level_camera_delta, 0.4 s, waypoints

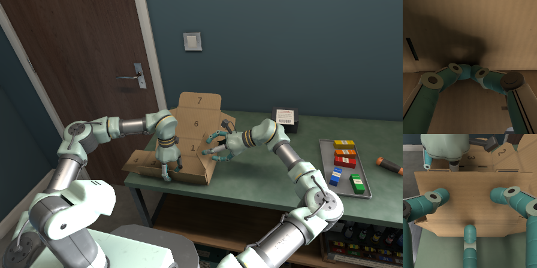R -22 637 725, -85 46 24, 46 44 77, 58, tips 0 -36 146, 32 18 146, -33 19 147. L -187 742 706, -5 99 -15, 97 8 22, 2, tips 0 7 146, 6 -1 146, -11 -8 146. Base. Camera 1580, -5 61 79, 100 9 0

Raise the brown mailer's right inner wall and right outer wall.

R493534502493500478498t500501500i500501500m501500500 L499511498498500501498t500490495i484507490m512508492 B500500500
